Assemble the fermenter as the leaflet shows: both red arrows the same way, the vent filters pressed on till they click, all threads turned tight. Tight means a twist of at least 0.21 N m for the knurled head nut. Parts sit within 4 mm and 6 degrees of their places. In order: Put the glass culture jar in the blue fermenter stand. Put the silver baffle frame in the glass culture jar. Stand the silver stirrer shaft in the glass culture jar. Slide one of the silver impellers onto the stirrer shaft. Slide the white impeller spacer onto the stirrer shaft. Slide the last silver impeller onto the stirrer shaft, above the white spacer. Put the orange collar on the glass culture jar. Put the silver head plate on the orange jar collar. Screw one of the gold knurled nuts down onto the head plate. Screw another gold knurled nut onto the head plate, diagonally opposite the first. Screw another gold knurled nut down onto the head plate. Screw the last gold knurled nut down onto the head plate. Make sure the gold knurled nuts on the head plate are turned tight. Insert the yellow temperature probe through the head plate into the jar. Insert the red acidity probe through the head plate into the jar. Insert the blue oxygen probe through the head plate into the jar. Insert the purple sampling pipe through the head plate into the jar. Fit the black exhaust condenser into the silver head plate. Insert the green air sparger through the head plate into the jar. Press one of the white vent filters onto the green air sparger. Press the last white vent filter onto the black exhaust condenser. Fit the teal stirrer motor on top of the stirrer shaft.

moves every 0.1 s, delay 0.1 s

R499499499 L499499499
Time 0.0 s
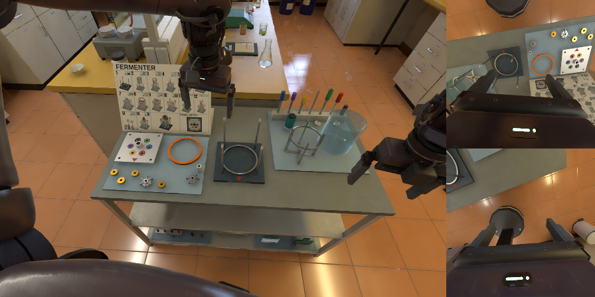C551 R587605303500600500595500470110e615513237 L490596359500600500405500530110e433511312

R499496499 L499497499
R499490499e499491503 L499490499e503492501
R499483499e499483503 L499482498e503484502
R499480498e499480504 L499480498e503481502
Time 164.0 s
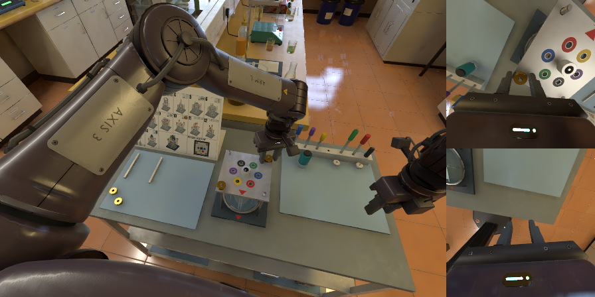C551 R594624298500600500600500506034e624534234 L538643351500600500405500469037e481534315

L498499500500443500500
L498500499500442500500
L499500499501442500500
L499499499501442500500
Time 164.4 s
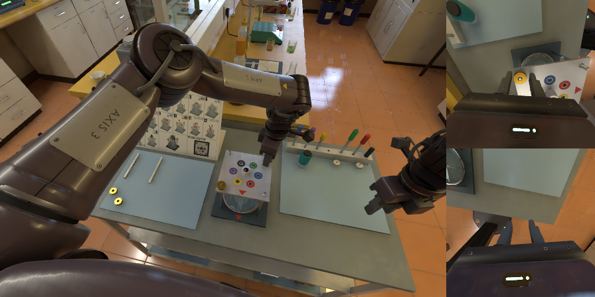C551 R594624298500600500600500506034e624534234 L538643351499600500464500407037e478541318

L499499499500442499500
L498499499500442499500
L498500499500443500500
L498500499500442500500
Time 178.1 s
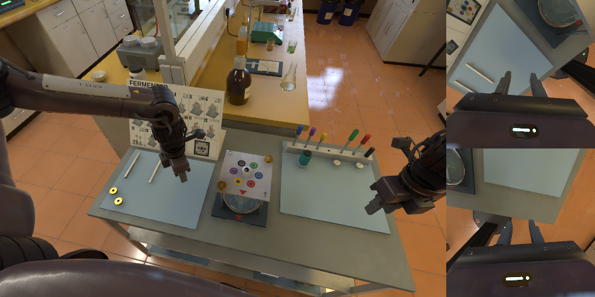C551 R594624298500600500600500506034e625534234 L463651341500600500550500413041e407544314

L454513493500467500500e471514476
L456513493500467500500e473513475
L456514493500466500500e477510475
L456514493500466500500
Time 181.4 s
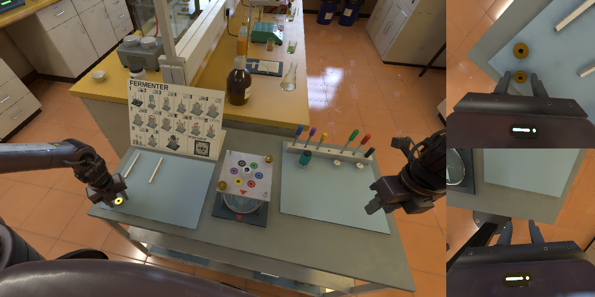C551 R595624298500600500600500506034e625534234 L402686334500600499584500554044e383559289

hold
L500498499501500500460
L500499499501500500460
L501499499500500500460
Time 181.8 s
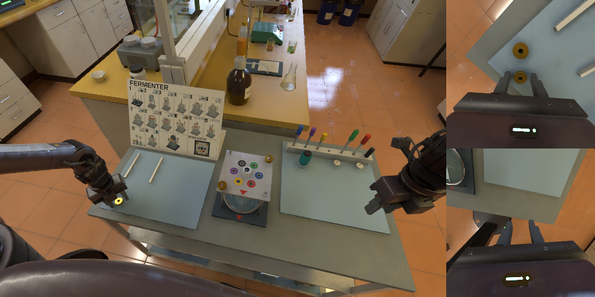C551 R595624299500600500600500506034e625534234 L402686334501600500584499554044e383559289

hold
L500499499500500500463
L500499499
hold
hold
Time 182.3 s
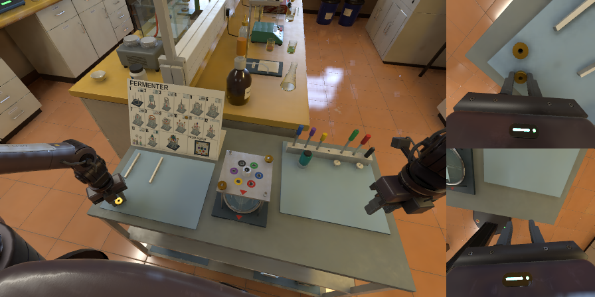C551 R595624299500600500600500506034e625534234 L402686334501600500584500554026e383559289

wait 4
L500489499
L503478499500498500500
L514471502500491500500
L527469505500482500500
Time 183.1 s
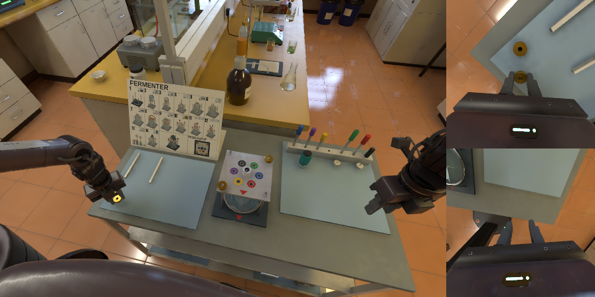C551 R595624298501600500600499506034e625534234 L403680334501600500582500557026e381558286

L540470510500474501500
L549471512500468501500
L554472512499465500500
L553473512499465499500
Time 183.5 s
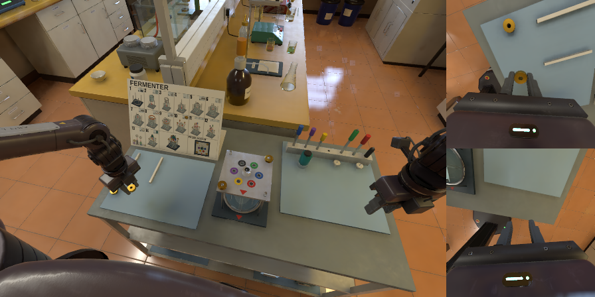C551 R595624299501600500600499506034e625534235 L419668338500600501557500582026e383556289

L552472511500465500500
L552472511500465500500
L553472511500465500500
L552473512500464500500
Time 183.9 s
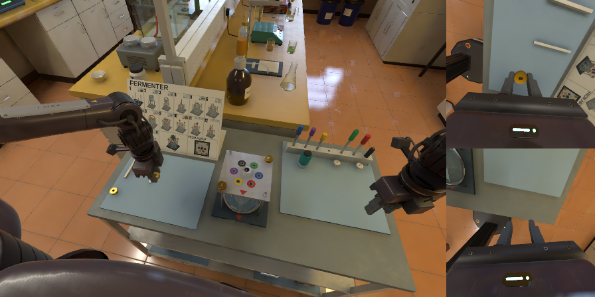C551 R595624298500600500600500506034e625534234 L442656344500600500507500600026e391556300

L552473512500464500500e533495530
L553472512500465499500e538486531
Re499499503 L552472512500465499500e544476529
L552472511500465500500e549469526
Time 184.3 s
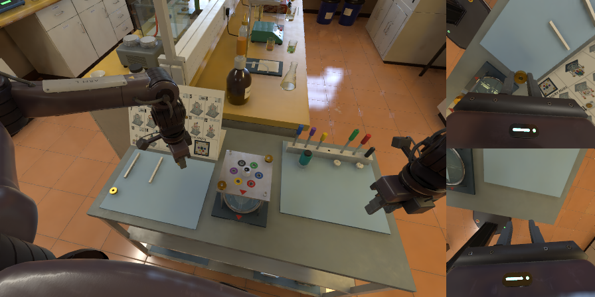C551 R595623298500600500600500506034e625534234 L466644349500600500455500589026e405553313

L552472511500465500500e552468521
L551472512500465500500e553468515
L550472512500465499500e552478511
L548475511501467499500e550484507
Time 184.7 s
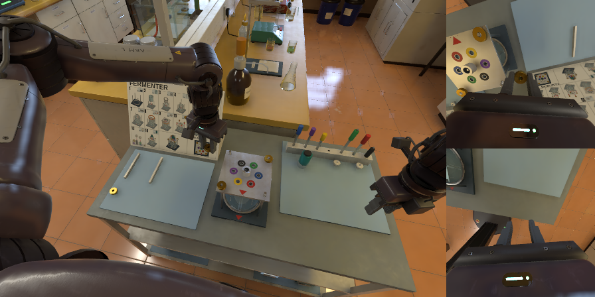C551 R594624298500600500600500506034e625534234 L489632354500600500415500553026e427539322

L537489508500474499500e541492504
L525503505500482499500
L511512502500491500500
L501515501501497500500
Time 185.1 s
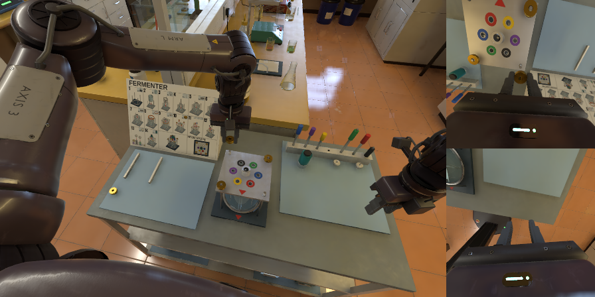C551 R594624298500600500600500506034e624534234 L507627358500600500401500514026e443535324

L497510500
hold
hold
hold
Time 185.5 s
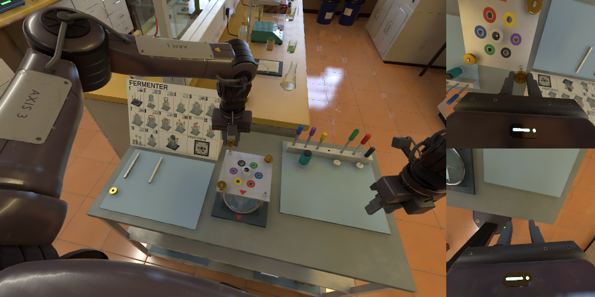C551 R594623298500600500600500506034e625534234 L507631359500600501401500513026e445538324

hold
hold
L497500499
hold
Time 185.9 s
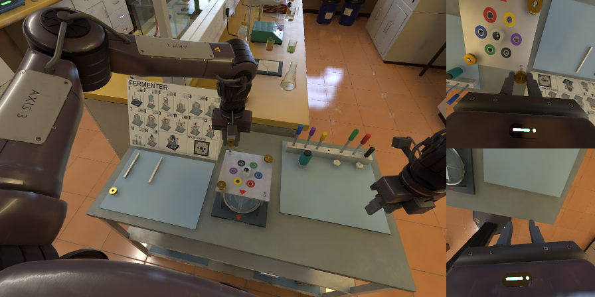C551 R594624298500600500600500506034e624534234 L507631359500600501401500513026e444538324

hold
hold
L498506499
L498512499
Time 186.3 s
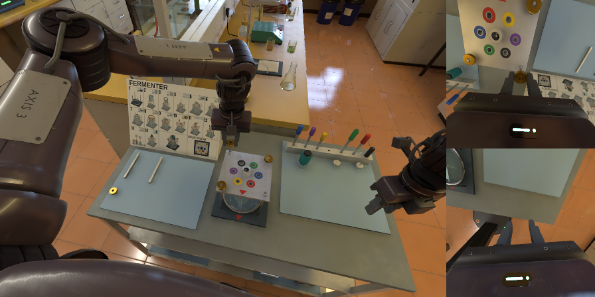C551 R594624298500600500600500506034e625534234 L506631359500600501401500513026e444538324

L499513499
L499511499
L499506498
L499501498
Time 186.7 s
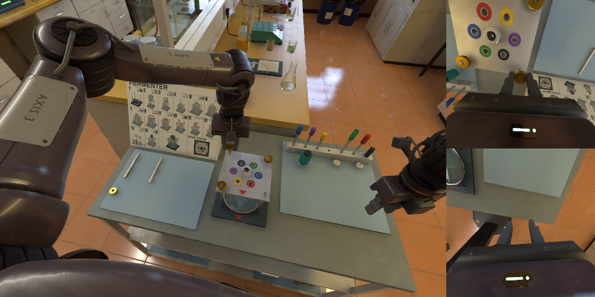C551 R594624298500600500600500506034e624534234 L506637359500600501401500513026e445541325

hold
hold
hold
L499501500
L499504499
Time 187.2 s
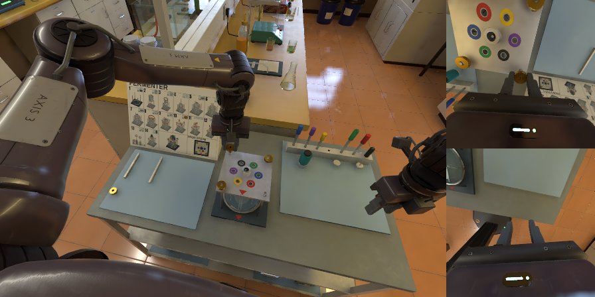C551 R594624298500600500600500506034e624534234 L506637359500600501401500513026e445541325

L499505499
L499504499
L498504499
L498504499
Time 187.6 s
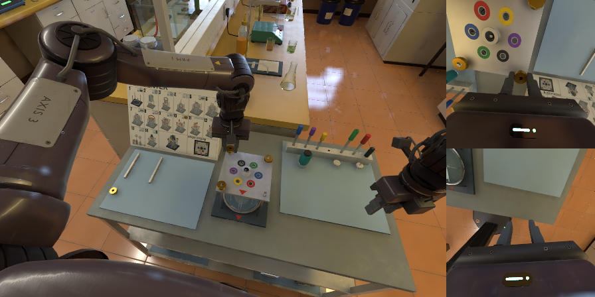C551 R594624298500600500600500506034e624534234 L506639359500600501401500513026e445542325

L499504499
L499504499
L499504499
L499503499
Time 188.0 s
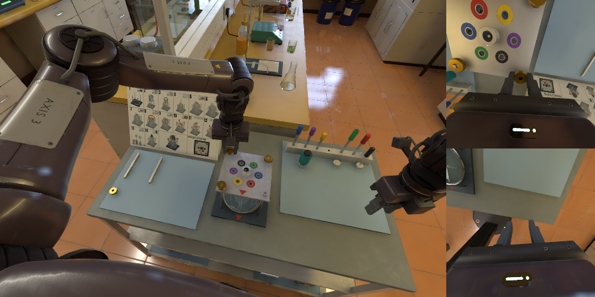C551 R594624298500600500600500506034e624534234 L506642359500600501401500513026e445543325

L499502499
hold
hold
L499501499499524500500e508493499
L499501499499549500500
